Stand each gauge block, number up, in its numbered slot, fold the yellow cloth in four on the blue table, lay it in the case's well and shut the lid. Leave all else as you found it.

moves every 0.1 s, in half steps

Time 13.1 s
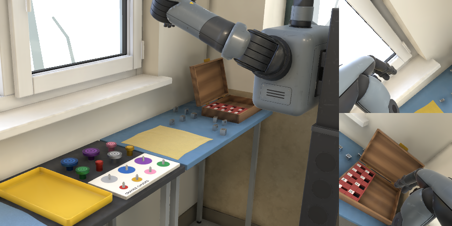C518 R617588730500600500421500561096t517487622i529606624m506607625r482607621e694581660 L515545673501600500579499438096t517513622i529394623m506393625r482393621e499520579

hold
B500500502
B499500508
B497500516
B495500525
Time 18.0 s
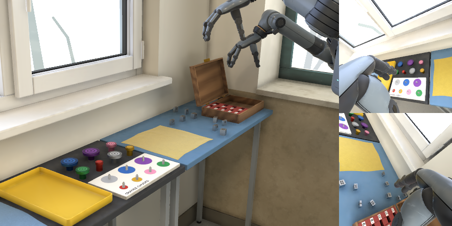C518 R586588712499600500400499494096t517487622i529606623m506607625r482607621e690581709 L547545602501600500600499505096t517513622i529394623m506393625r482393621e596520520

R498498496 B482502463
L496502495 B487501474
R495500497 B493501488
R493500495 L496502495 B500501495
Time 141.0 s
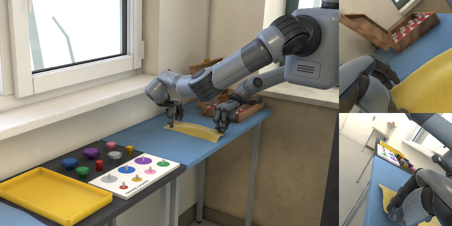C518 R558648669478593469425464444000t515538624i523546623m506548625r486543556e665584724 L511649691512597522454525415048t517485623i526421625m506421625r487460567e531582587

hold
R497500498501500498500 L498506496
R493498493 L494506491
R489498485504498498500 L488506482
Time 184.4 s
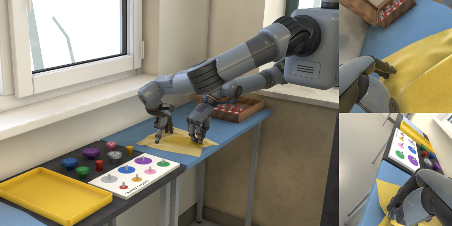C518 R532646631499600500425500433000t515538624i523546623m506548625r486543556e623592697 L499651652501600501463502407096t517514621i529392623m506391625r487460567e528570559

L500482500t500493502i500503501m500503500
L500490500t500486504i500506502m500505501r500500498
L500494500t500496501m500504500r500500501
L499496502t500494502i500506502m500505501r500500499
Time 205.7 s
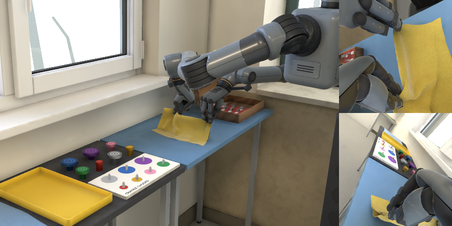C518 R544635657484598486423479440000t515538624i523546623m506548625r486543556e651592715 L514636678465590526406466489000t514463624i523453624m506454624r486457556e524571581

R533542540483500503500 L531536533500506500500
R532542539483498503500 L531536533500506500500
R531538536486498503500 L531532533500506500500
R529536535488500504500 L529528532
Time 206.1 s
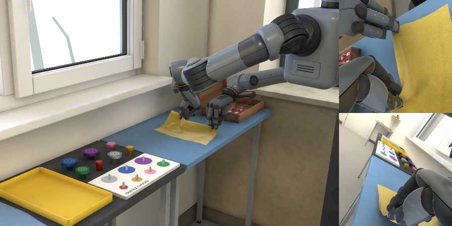C518 R551644665481595475424470442000t515538624i523546623m506548625r486543556e660589719 L521643686466590527406467493000t514463624i523453624m506454624r486457556e526575589

R526530533489500505500 L524524529502504501500
R522520528492500504500e517484514 L520518524502504501500
R513510516494500501500e508488510 L513508514
L503502502
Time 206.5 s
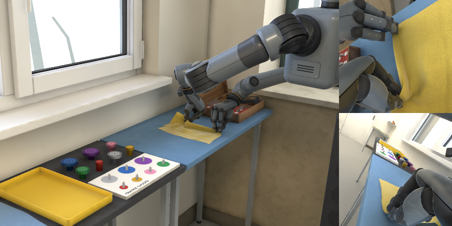C518 R555648671479593469425464444000t515538624i523546623m506548625r486543556e664586722 L526647691466590528406466495000t514463624i523453624m506454624r486457556e528578594

hold
R499500497
L500500500
hold
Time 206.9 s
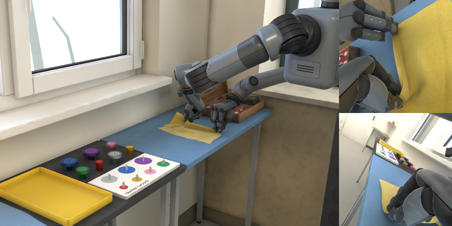C518 R555648671479593469425464444000t515538624i523546623m506548625r486543556e664586722 L525647690466590529406466495000t514463624i523453624m506454624r486457556e528578594

hold
hold
hold
R494486491506500499500 L494486491
R488470482509500497500 L488474482500498500500
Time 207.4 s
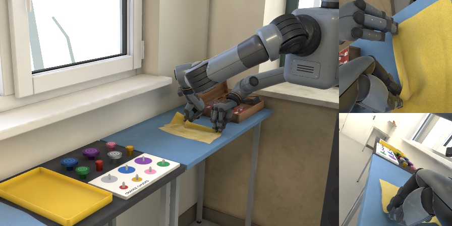C518 R555647670479593470425466444000t515538624i523546623m506548625r486543556e664586722 L525646690466590529406466495000t514463624i523453624m506454624r486457556e528577593

R484462474512500494500 L484466477500496500500e485480475
R482460470515500493500 L482464473500494500500e483476471
R479458471516502494500 L478464472500494500500
R477460470515502496500 L479466471498494499500
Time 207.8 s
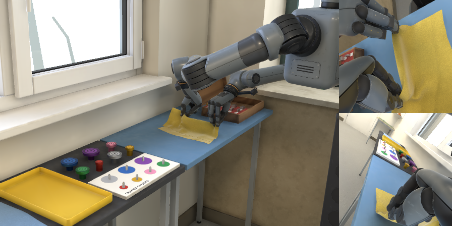C518 R552640665484596479424474441000t515538624i523546623m506548625r486543556e659587721 L521640685465590528406466492000t514463624i523453624m506454624r486457556e525573586

R477462467516502499500 L477468470498494499500
R478466465516502499500 L476470469500496500500
R476468464517500497500 L477474467500496500500
R476472464515500496500 L478476468500496500500
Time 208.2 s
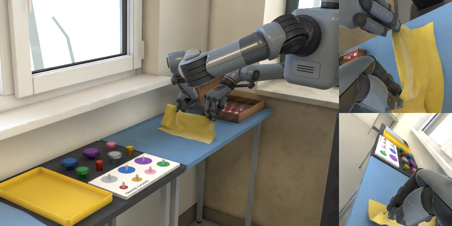C518 R547632658486599491422483439000t515539624i523546624m506549625r486543556e650589717 L516633678464590526407466488000t514463624i523453624m506454624r486457556e523569579

R476476464515500496500 L477480470500496500500
R478480465515500496500 L476482469500496500500
R478482468512500496500 L479484471500496500500
R481484475512500496500 L483488476
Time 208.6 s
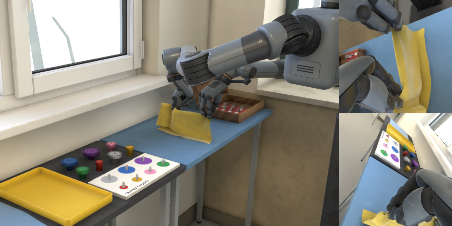C518 R542627651489599502422493438000t515539624i523546624m506549625r486543556e638589713 L511628671463590525407466485000t514463624i523453624m506454624r486457556e523566573

R490490486 L490494486498498499500
hold
hold
hold
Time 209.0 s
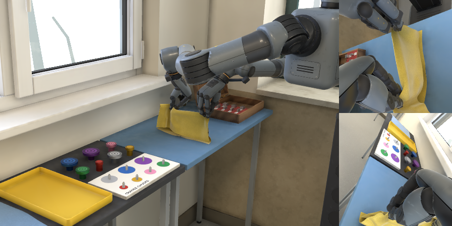C518 R540626649490599506422496438000t515539624i523546624m506549625r486543556e635588712 L509627669463590524407467484000t514463624i523453624m506454624r486457556e523565571

hold
hold
hold
R500500500
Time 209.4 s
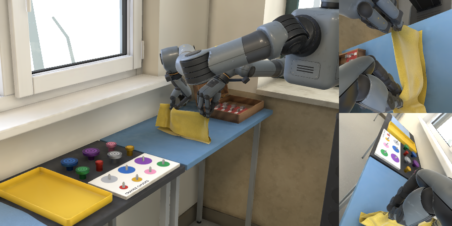C518 R540626649490599506422496438000t515539624i523546624m506549625r486543556e635588712 L509627669463590524407467484000t514463624i523453624m506454624r486457556e522565571

hold
hold
hold
hold
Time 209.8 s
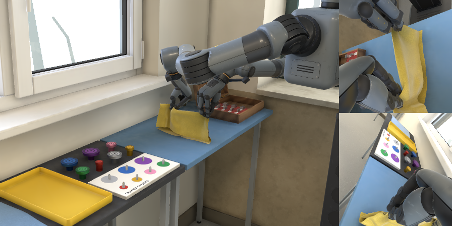C518 R540626649490599506422496438000t515539624i523546624m506549625r486543556e635588712 L509627669463590524407466484000t514463624i523453624m506454624r486457556e523565571

hold
hold
R508506510500498500500 L506506509500498500500
R516512523498496499500 L512512521500496500500
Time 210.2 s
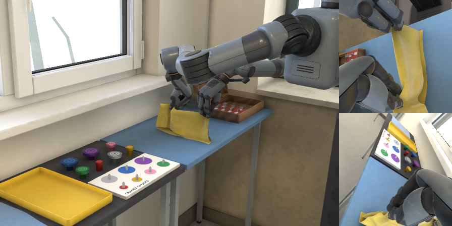C518 R540626649490599506422496438000t515539624i523546624m506549625r486543556e636588713 L510627669463590524407466484000t514463624i523453624m506454624r486457556e523566572

R520518531493496500500 L516518526
R521524534490496500500 L518524527502500501500
R522528532490496500500 L519526525502502501500
R520530531488496499500 L519526525500504500500
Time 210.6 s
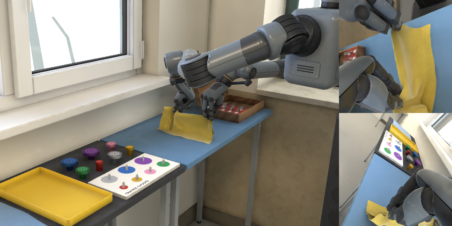C518 R545631656490600499424492435000t515539624i523546624m506549625r486543556e644588717 L514633675463590524407466483000t514463624i523453624m506454624r486457556e523569577

R520532531488496499500 L519528525500504500500
R519532532488496499500 L519528525500504500500
R520534531488496499500 L517530524500504500500
R520536528487498501500 L519532522502504501500
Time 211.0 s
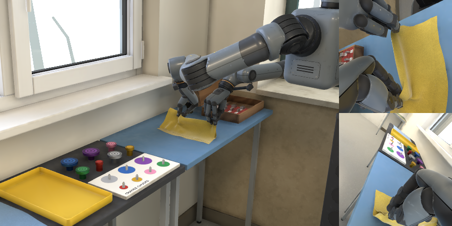C518 R548637662491599491426487434000t515539624i523546623m506548625r486543556e651587720 L517638680464590525407467486000t514463624i523453624m506454624r486457556e525573583

R519538525488498504500 L517532521502504501500
R517538521488498504500 L515532517500506500500
R514534519491500503500 L511528515500506500500
R510530514492500502500 L511524512500504500500
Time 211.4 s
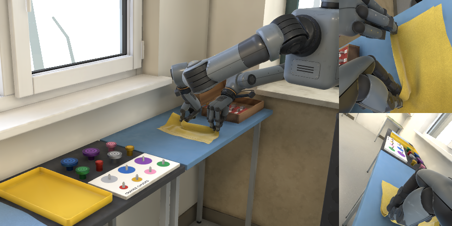C518 R552646667488598481427479435000t515538624i523546623m506548625r486543556e657587721 L521646685465590526406466490000t514463624i523453624m506454624r486457556e527576588

R507518507494500501500 L507514505
L502504501
hold
hold
